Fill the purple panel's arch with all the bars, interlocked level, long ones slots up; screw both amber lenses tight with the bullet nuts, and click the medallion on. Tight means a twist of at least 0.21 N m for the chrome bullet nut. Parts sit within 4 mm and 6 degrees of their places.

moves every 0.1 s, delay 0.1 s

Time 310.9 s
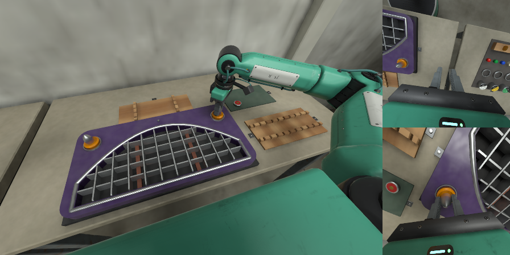C550 R529608361500600500448500415027e617562333 L357563283500600501404500471022e340545200 E483550

R502501501500523500500
R502501501500544500500e500497500
R502500501500554500500
R502500500500556500500
R502500500499556500500
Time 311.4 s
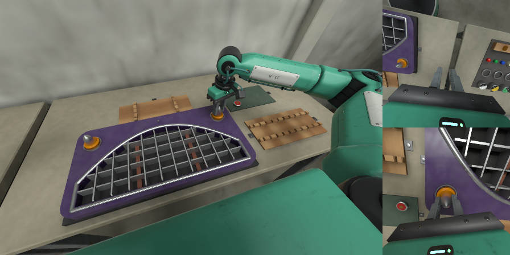C550 R529608361500600500407500462027e618562333 L357563283500600501404500471022e340545199 E483550

R502500500499556500500
R502500500500556500500
R501500500500557500500e498500501
R501500500499557500500
R501500501499556500500
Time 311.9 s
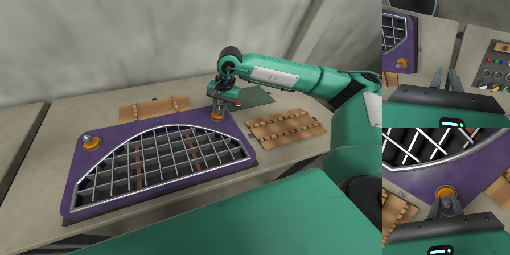C550 R529609361500600500421499561027e617563332 L357563283500600501404500471022e340545199 E483550

R501500501500556500500
R501500501500556499500e500498501
R501500501500556500500
R501500501500556500500
R501500501500556500500
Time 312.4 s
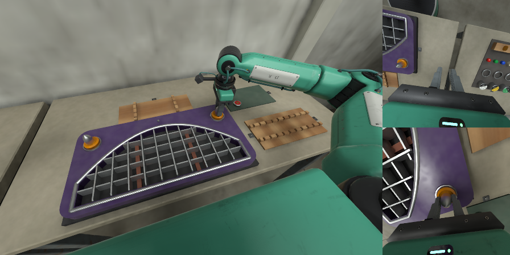C550 R529608361500600500512500599027e617562333 L357562283500600501404500471022e340545200 E483550

R501500501499556500500
R501500501499556500500e499499501
R501500501500556500500
R501500501500556500500
R501500502500555500500
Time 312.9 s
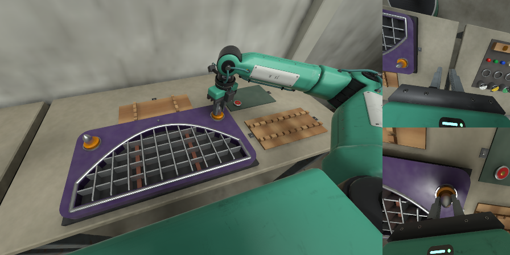C550 R529608361500600500592500540027e617562333 L357562283500600501404500471022e340545200 E483550

R501500502500555500500
R501500502500556500500e498499501
R501500502500556500500
R502500502500556500500
R502500501500556499500
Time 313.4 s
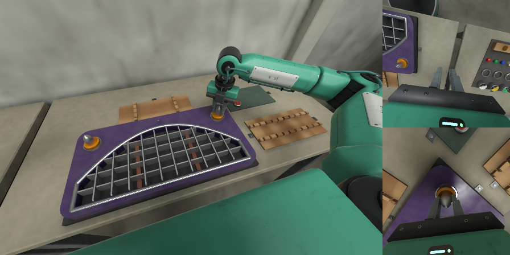C550 R529609361500600500582500443027e617563333 L357563283500600501404500471022e340545200 E483550

R502500501500556499500e499499501
R502499501500556500500
R502499501500553500500
R502499501500533500500
R502499501500512500500
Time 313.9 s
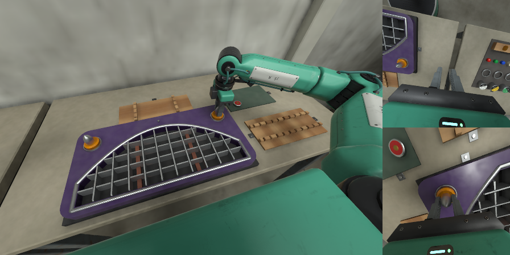C550 R529609361500600501498501400027e617563333 L357563283500600501404500471022e340545199 E483550

hold
hold
R501499499
hold
hold
hold
